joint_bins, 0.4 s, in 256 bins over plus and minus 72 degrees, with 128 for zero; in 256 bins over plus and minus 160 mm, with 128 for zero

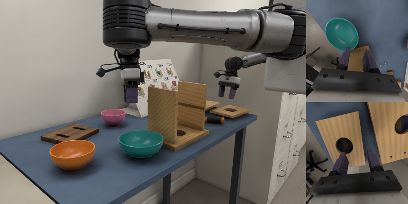R joints 60 81 -82 126 -98 63 -33, 366 -349 93, 6 25 -97, 98 -22 0, 52. L joints 96 53 -105 108 93 -88 -76, 480 289 174, -12 9 -99, 76 -63 -15, 36. Torso joints 331. Base. Camera -71 915 368, 57 -79 -24, -81 -59 1

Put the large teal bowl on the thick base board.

128 128 128 128 128 128 128 141 120 123 123 119 129 132 145 97 127 128 128 128
